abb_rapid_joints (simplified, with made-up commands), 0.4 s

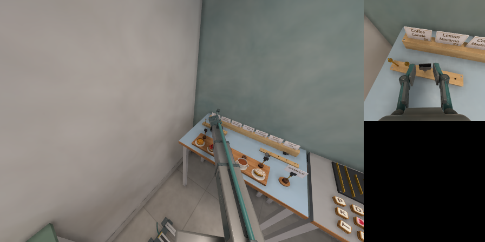R joints -3 87 131 131 -22 -40 29, 937 -12 98, 74 -21 -64, -27 -96 -1, 40. Torso joints 652. Base. Camera 40 181 794, 78 10 -62, 13 -99 0
MoveAbsJ [-2.8,86.9,130.7,130.7,-21.8,-40.4,29.4], v10, fine, tool0;
g_MoveTo 40.3;
Set_torso [652.0];
Set_base [0.0,0.0,0.0];

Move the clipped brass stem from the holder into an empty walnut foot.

MoveAbsJ [-1.9,89.7,148.0,148.0,-13.3,-53.3,22.4], v200, fine, tool0;
Set_base [-0.1,-0.2,0.0];
